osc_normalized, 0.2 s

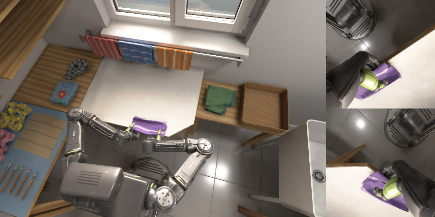R 380 -87 836, 89 0 -46, -46 1 -89, 30, tips 15 25 124, 21 69 126, 4 69 125, -13 70 122, -28 72 109. L 384 99 837, 88 -1 -47, 47 1 88, 29, tips 15 -25 125, 21 -69 126, 4 -69 126, -12 -70 122, -27 -72 109. Base. Camera 148 -242 1887, 36 16 -92, 25 -97 -7

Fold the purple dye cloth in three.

[0.026, 0.000, 0.012, 0.000, 0.000, 0.000, 0.38, 0.000, 0.000, 0.000, 0.000, 0.000, 0.000, 0.000, 0.000, 0.000, 0.000, 0.000, 0.000, 0.000, 0.000, 0.000, 0.024, -0.001, 0.005, 0.000, 0.000, 0.000, 0.37, 0.000, 0.000, 0.000, 0.000, 0.000, 0.000, 0.000, 0.000, 0.000, 0.000, 0.000, 0.000, 0.000, 0.000, 0.000, 0.000, 0.000, 0.000]
